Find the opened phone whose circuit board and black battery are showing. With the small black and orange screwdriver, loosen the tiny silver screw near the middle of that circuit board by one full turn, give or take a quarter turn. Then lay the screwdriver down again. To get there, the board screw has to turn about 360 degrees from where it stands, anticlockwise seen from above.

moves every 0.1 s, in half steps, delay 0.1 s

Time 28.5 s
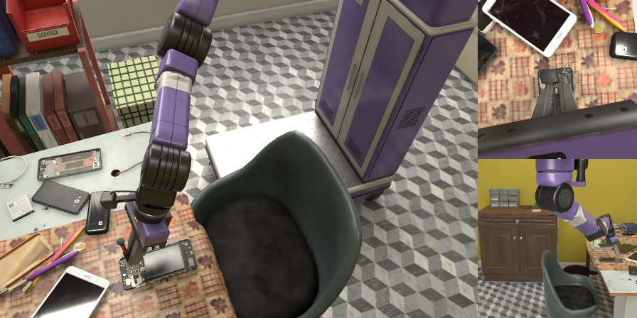C551 R447694338466592479450501587010e472628437

R498502505500472500500
R499502504501468502500
R498502505502466499500
R498502505502464499500
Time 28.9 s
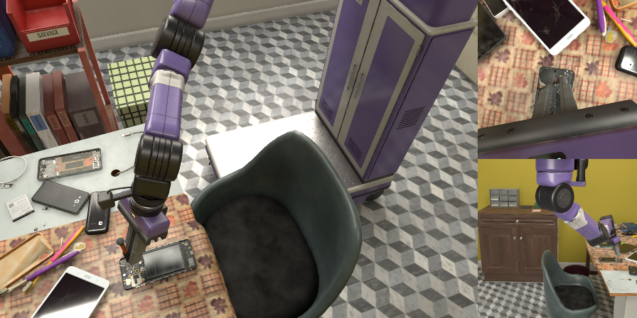C551 R447694338471592472432501573010e468633443

R498502507500462500500
R498502507500462500500
R498502505502462499500
R498502505503462501500
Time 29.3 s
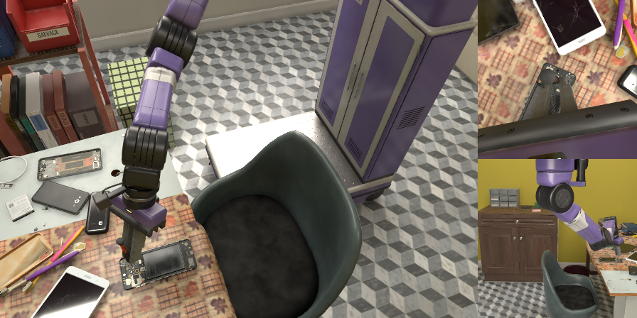C551 R446694338480592465414501551010e463636448

R499502504501462502500
R498502505500462500500
R498502505500462500500
R498502505502462499500
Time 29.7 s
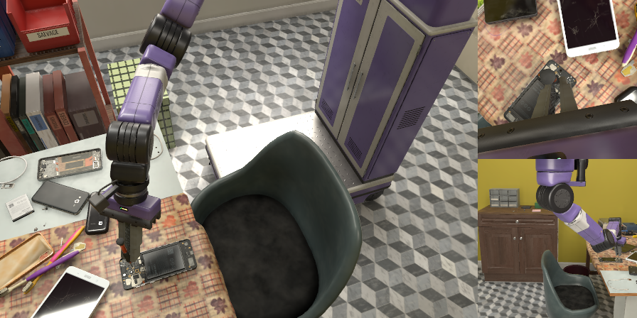C551 R446694339489591461404501529010e460636450

R499500504503462501500
R499502504501462502500
R499502504500462500500
R498500505502462499500
